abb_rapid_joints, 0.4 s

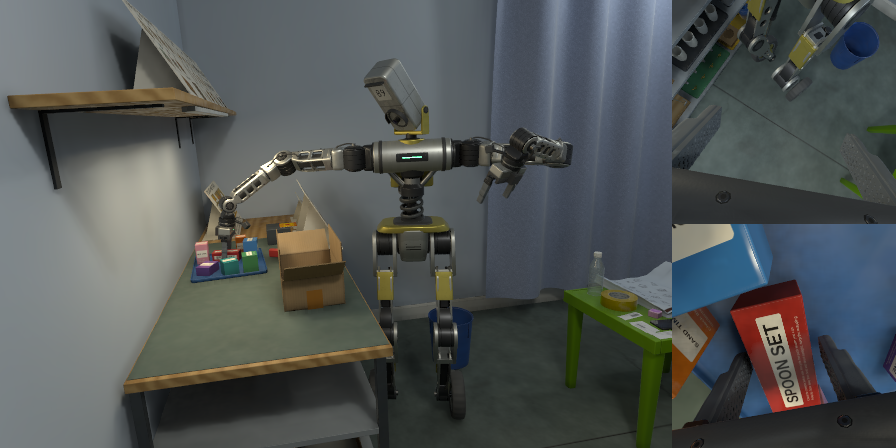R joints 88 102 -129 53 114 -51 -154, 125 -766 33, 2 -14 -99, 99 15 0, 62. L joints 84 67 -71 109 123 -107 -92, 324 254 275, -40 -31 -87, -61 79 0, 110. Torso joints 442. Base. Camera 1805 -36 556, -96 -15 -23, -14 99 -6
T_ROB_R: MoveAbsJ [87.9,102.4,-129.1,53.2,113.8,-51.0,-153.7], vmax, fine, tool0;
T_ROB_R: g_MoveTo 62.2;
T_ROB_L: MoveAbsJ [83.9,67.0,-70.5,108.7,123.3,-107.4,-91.9], vmax, fine, tool0;
T_ROB_L: g_MoveTo 110.0;
Set_torso [441.6];
Set_base [0.0,0.0,0.0];

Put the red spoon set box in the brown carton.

T_ROB_R: MoveAbsJ [87.9,102.3,-129.4,53.1,114.0,-50.9,-153.8], vmax, fine, tool0;
T_ROB_R: g_MoveTo 42.2;
